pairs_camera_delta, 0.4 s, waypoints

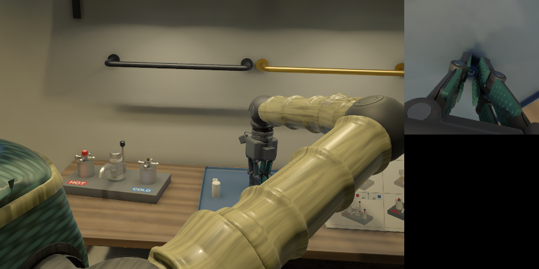R 172 149 1218, -2 95 30, 91 -10 39, 14. Base. Camera 536, 2 -95 -30

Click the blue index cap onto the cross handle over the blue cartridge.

position x=-6 y=-18 z=-5 rotation rx=-0.1 ry=+1.9 rz=+0.6 grip=-14
